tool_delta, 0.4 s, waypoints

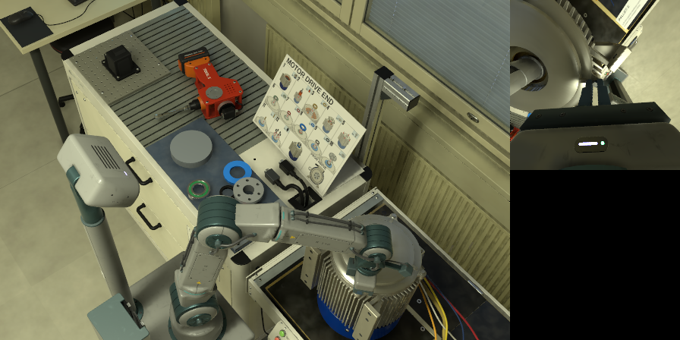R 291 1442 689, -1 100 -1, -20 -1 -98, 9. Base. Camera 1798, 1 81 59, 100 -2 0

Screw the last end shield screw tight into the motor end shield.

R501500500501501607491 B500500500
